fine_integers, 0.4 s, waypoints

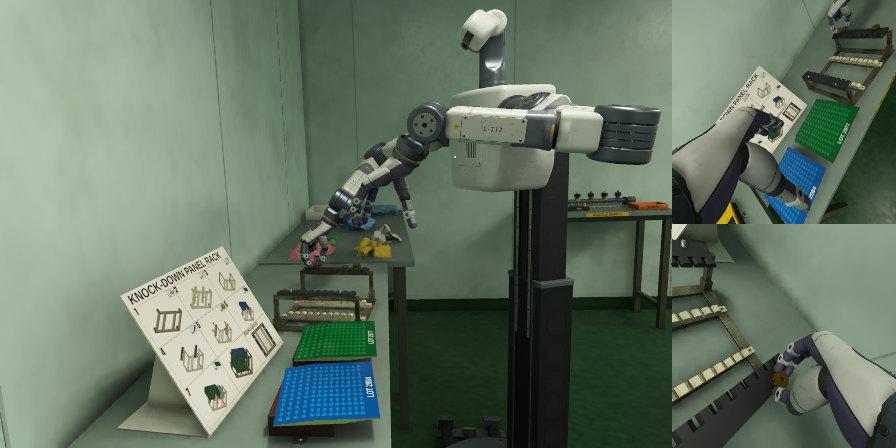R 513 -307 951, 0 0 -100, 100 -3 0, 18, tips 12 30 124, 24 61 125, 7 63 125, -10 43 56, -22 42 51. L 476 294 1174, 0 -1 -100, -64 77 0, 96, tips 15 12 123, 21 -106 124, 4 -106 125, -13 -107 122, -28 -104 102. Base. Camera 816 1234 1336, -24 -96 -16, -97 25 -5
51292,-30688,95081,22503,21901,-47,1756,1200,2979,12372,2423,6131,12474,710,6338,12483,-1003,4277,5571,-2194,4219,5059,47627,29442,117429,10693,-29533,81,9600,1510,1199,12309,2107,-10567,12423,400,-10621,12529,-1252,-10688,12155,-2813,-10439,10221,0,0,0

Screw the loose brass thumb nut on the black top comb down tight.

51318,-30739,95187,24361,19829,-30,226,2370,6323,10920,2105,4561,11859,567,4918,11844,-1052,4229,5638,-2127,4135,5114,47658,29415,117415,10693,-29532,80,9600,1510,1198,12309,2107,-10567,12423,400,-10621,12529,-1252,-10688,12155,-2813,-10439,10221,-2,-5,-1
